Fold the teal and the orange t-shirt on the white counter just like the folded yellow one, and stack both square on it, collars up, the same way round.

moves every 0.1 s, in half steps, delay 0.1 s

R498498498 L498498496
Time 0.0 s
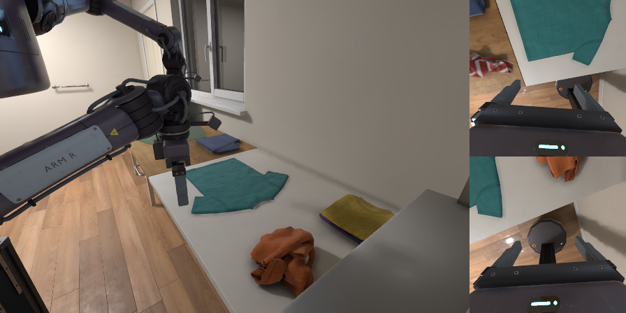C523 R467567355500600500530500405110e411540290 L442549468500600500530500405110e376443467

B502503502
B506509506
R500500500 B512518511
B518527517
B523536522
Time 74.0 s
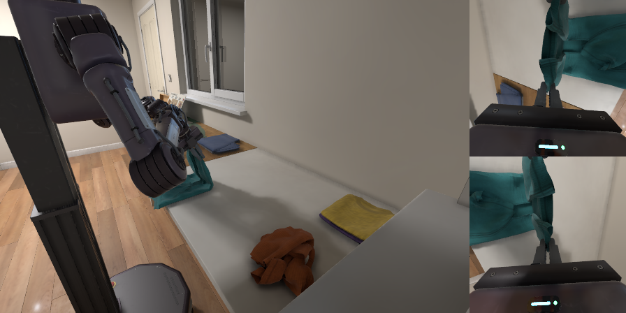C523 R464587449542586528571449548006e462546346 L443587479542586528428551452006e343550505

R466510477509500489500 L468510477507500489500
R464512477507500489500 L468514477507500489500
R466514477507500489500 L466516477507500491500
R464520477505500491500 L464520479507500493500
R464522477503500494500 L464524477504500496500e558490501
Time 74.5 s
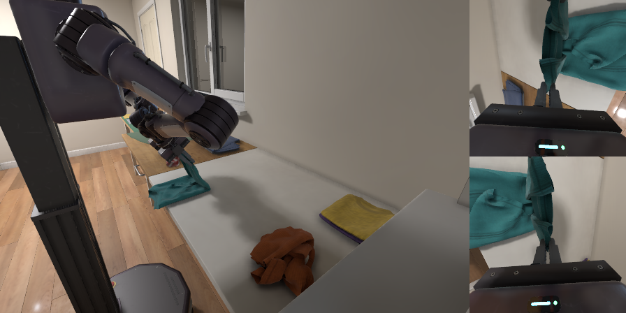C523 R455590443551579535566438543005e488526361 L434590473551579534434561456006e364531528

R464524477 L466524479e542500494
R466526477 L466526477e534506493
R468530477 L468528477502500500500
R470530479 L470530479
R470530481 L472532480
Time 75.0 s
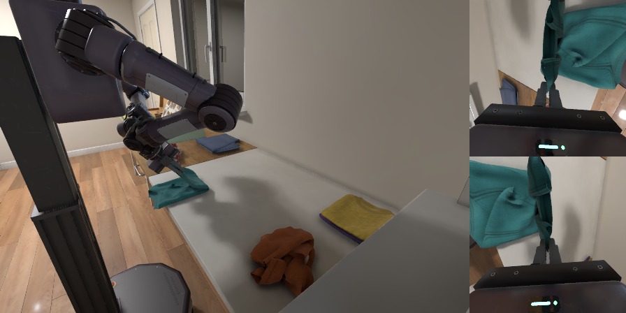C523 R446597436553576536564436542005e490523377 L425597467553577535436564458006e376530527

R470532481 L472532480
R470534481 L472532480
R472534482 L472532482
R474532484 L474532482
R476532484 L478532484
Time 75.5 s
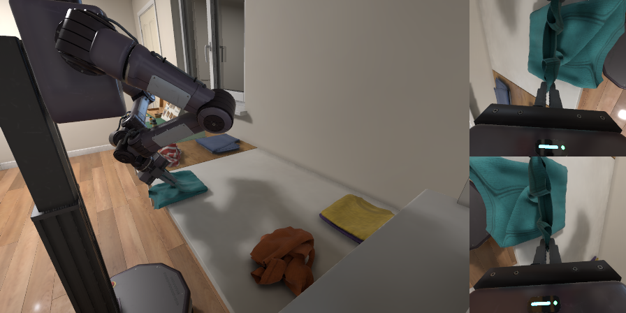C523 R438606432553577536564436542005e486527387 L417606462553577536436564458006e385533521

R478532484 L478534484
R481534486 L479534486
R483536487 L481536488
R487530489 L487530491
L493514495
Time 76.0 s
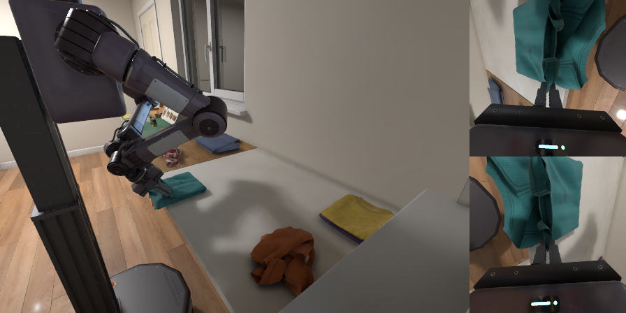C523 R433616428553577536564436542005e481532393 L412616458553577536436564458006e391536515

R496502498
hold
hold
hold
hold
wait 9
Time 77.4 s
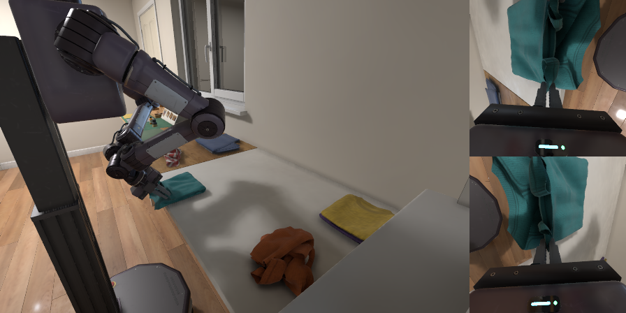C523 R432618428553577536564436542005e480533394 L411618458553577536436564458006e392537514

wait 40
R498504498498500502500 L498504498498498500500
R498508496 L498508498
R498510496498500502500 L498510498498500502500
R496508498498500504500 L496510498
L496506498498500502500
hold
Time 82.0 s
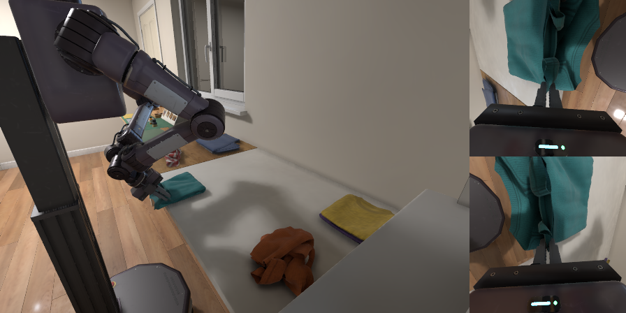C523 R431620427551579534566438543005e480533393 L411620458552578535435562456006e394536513

hold
hold
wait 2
R498502500
hold
hold
